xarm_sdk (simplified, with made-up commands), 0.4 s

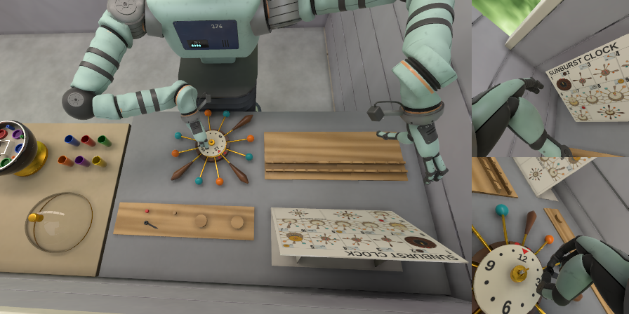R 373 -33 819, 1 0 -100, 94 35 0, 4, tips 15 27 90, 16 49 92, 6 37 53. L 530 479 1101, 0 0 -100, -80 -61 0, 81, tips 13 28 92, 18 -107 92, 4 -108 93. Base. Camera 731 146 1619, -35 -7 -93, -4 100 -6
right.set_servo_cartesian([373.0, -32.8, 818.6, 179.8, 0.3, 110.3])
right.set_gripper_position(38)
right.move_thumb(14.8, 27.0, 90.1)
right.move_index(15.9, 49.2, 91.5)
right.move_middle(5.5, 37.4, 53.0)
left.set_servo_cartesian([530.4, 478.6, 1100.8, 179.9, -0.1, -52.7])
left.set_gripper_position(850)
left.move_thumb(12.6, 28.5, 91.8)
left.move_index(17.7, -106.8, 92.5)
left.move_middle(3.9, -107.5, 93.3)
base.move(0.0, 0.0, 0.0)

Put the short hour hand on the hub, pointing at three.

right.set_servo_cartesian([357.9, -16.3, 816.4, 179.9, 0.3, 114.4])
right.set_gripper_position(0)
right.move_thumb(15.5, 31.1, 88.2)
right.move_index(16.2, 44.9, 89.2)
right.move_middle(5.5, 36.9, 53.3)
left.set_servo_cartesian([530.4, 478.1, 1100.9, 179.9, -0.1, -52.7])
left.move_thumb(12.8, 28.9, 91.7)
left.move_index(17.8, -106.8, 92.2)
left.move_middle(3.9, -107.6, 93.2)
base.move(0.0, -0.1, 0.0)
